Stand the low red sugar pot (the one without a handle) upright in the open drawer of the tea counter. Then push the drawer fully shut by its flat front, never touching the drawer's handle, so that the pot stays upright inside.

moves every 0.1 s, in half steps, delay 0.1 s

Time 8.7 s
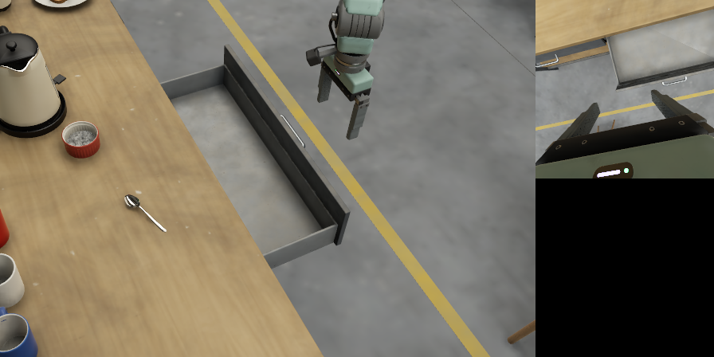C551 R554745496500600500453500588110e557678550

hold
B505500500
B519500500
B533500500
B541500501
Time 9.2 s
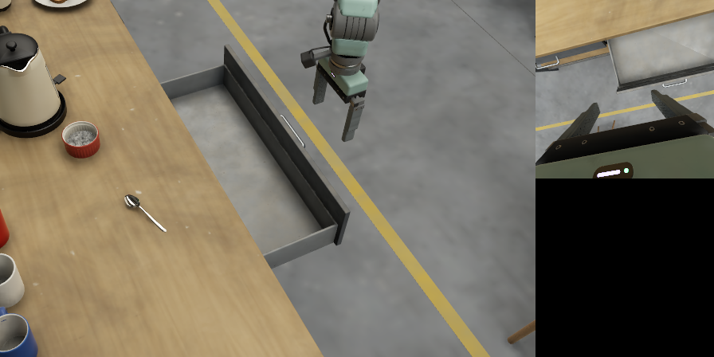C551 R549745494500600500453500588110e554678548

B540500501
B529500500
B512500500
hold
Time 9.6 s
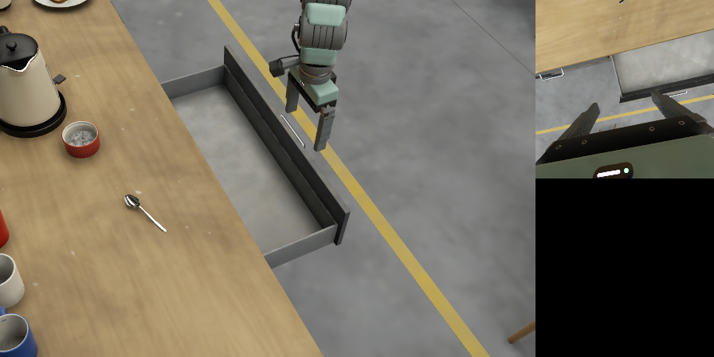C551 R536745487500600500453500588110e539678540

hold
hold
hold
hold
hold
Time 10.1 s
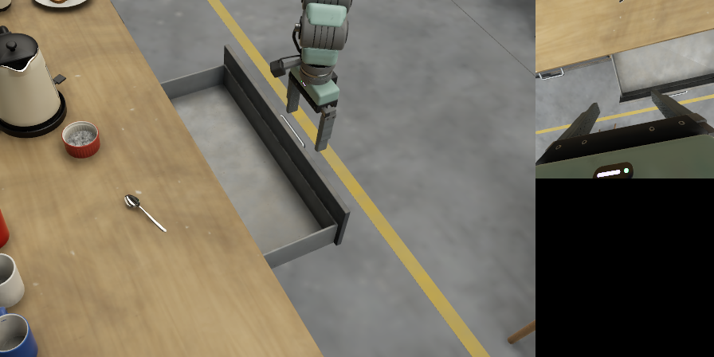C551 R537745487500600500452500588110e540678540

R496502499
R485508496498498499500
R469518493498498496500
R451528491497496495500
R435536489495496493500e454532499
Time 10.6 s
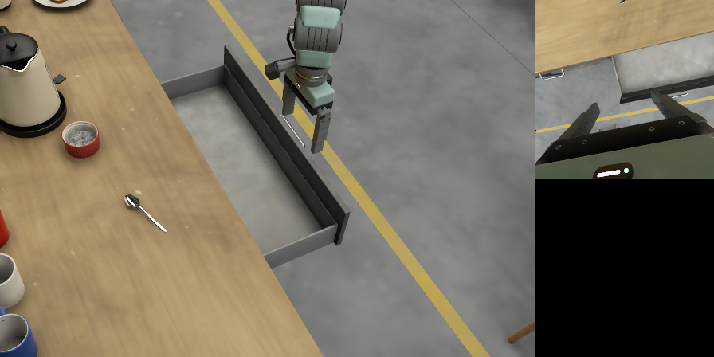C551 R534747486501600499452501587110e537680540

R419542489493494492500e448540502
R401548490489494494500e434542509
R383554496487494494500e422548517
R367558506484492498500e420556526
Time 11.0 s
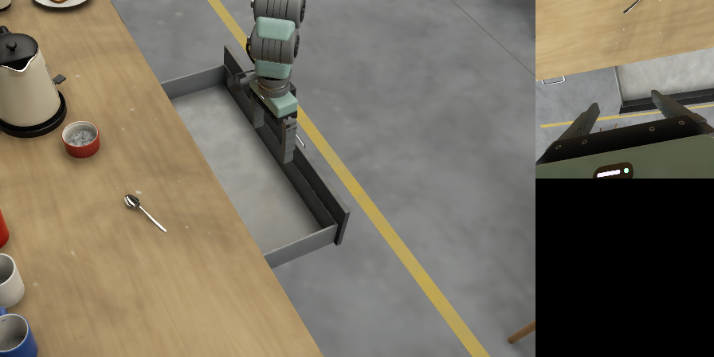C551 R516756483506600495448508585110e524687540

R352558515483492502500e417556533
R336556525482492506500e417560543
R328550539481492511500e414560549
R325544552482492516500
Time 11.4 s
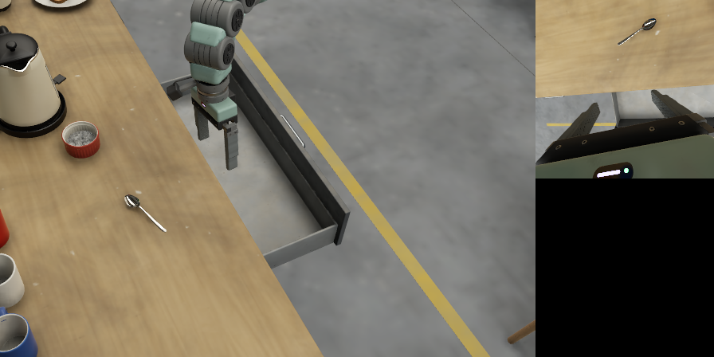C551 R486768486507599484443517581110e505698547

R325538565484492520500
R331530577487492523500
R339520584488490524500
R353512588492490527500
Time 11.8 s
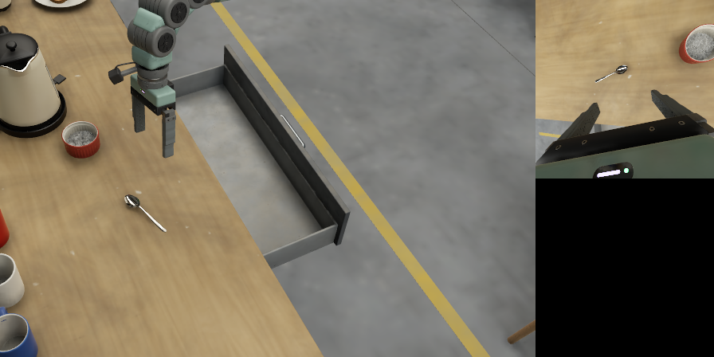C551 R449776500496596474436518575110e488707560

R366504588493492528500
R387498581497492526500
R404496575500492523500
R429494561501494518500
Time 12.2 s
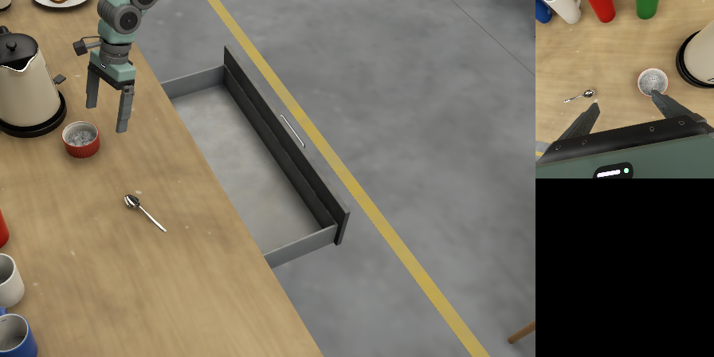C551 R423777516483594469429510570110e478712574

R447494547500496516500e479520545
R466496527500498510500
R482494513
R495498503500500503500
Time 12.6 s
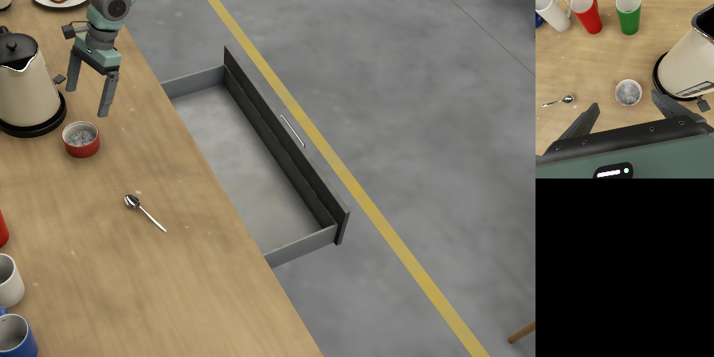C551 R408776528473591469426501567110e474715583

hold
hold
hold
hold
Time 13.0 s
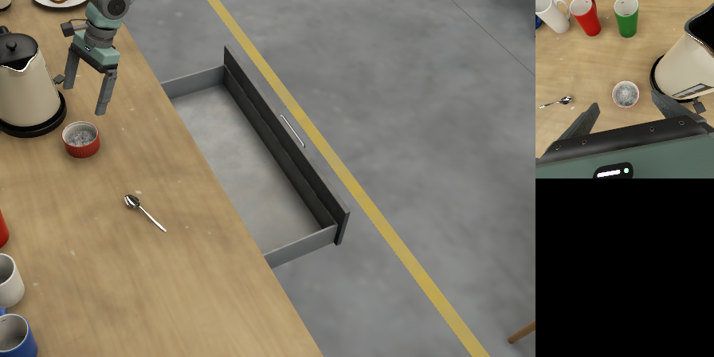C551 R408776529472591469426500567110e474715583

R499502502
R499512502e499512502
R500528500e499528502
R503544500e500540500
R501550498e501544498
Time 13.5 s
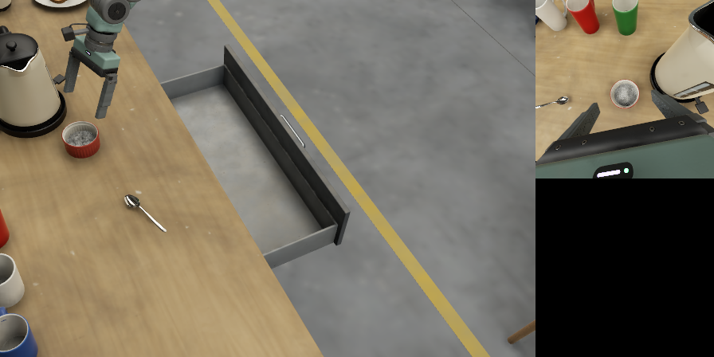C551 R408780529472591469426500567110e474718583

R500546500e500544500
R500540500e500542500
R500530500e500538500
Re500524500
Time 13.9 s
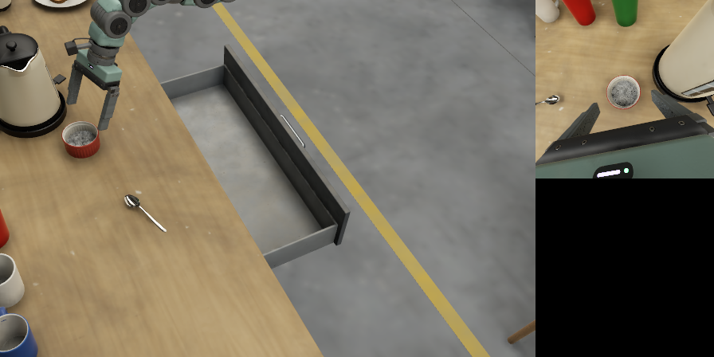C551 R408790529472591469426500567110e474727583

hold
R498500499
hold
hold
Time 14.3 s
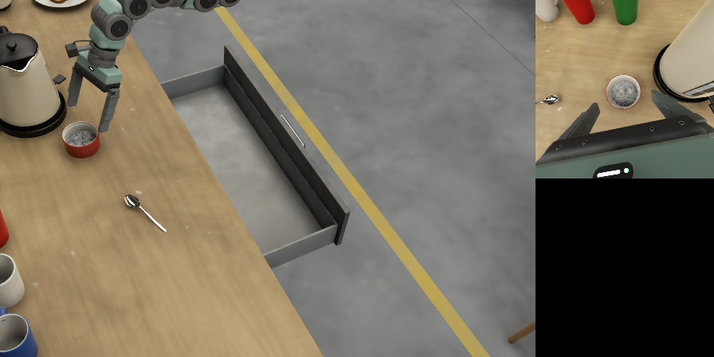C551 R408790529472591469426500567110e474730583

R493512492
R487526482
R483536476
R483544476
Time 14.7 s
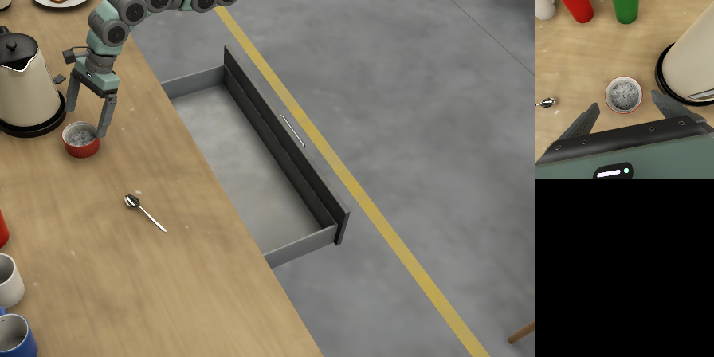C551 R406795526472591469426500567110e472730582

R482544478
R484544482499498502489
R487538487
R490528490
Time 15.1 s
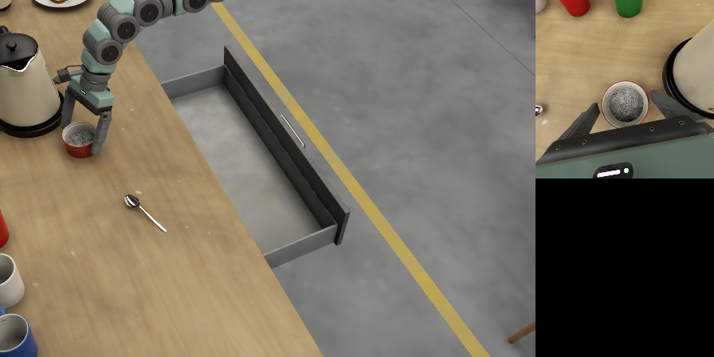C551 R402805522472591469425500566110e467727578

R497516495
hold
R499500502
R500502500500500500471
